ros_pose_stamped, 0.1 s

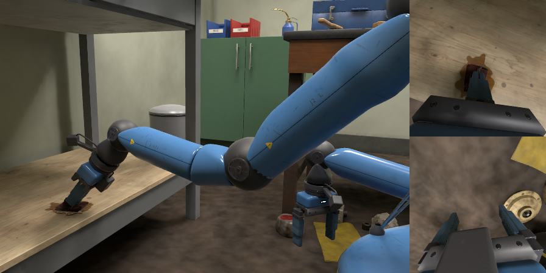R 432 90 157, 0 0 -100, 0 -100 0, 94. L 625 675 268, 37 53 -76, 82 -58 0, 2. Camera -259 666 590, 92 -35 -19, -36 -93 1
right_pose: {position: {x: 0.4318, y: 0.0895, z: 0.1567}, orientation: {x: 1.000, y: 0.000, z: 0.000, w: 0.000}}
right_gripper: {position: 0.0940}
left_pose: {position: {x: 0.6249, y: 0.6749, z: 0.2676}, orientation: {x: -0.834, y: -0.432, z: -0.305, w: 0.158}}
left_gripper: {position: 0.0018}

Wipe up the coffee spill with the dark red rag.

right_pose: {position: {x: 0.4317, y: 0.0897, z: 0.1566}, orientation: {x: 1.000, y: 0.000, z: 0.000, w: 0.000}}
left_pose: {position: {x: 0.6264, y: 0.6680, z: 0.2662}, orientation: {x: -0.836, y: -0.429, z: -0.306, w: 0.157}}
left_gripper: {position: 0.0000}
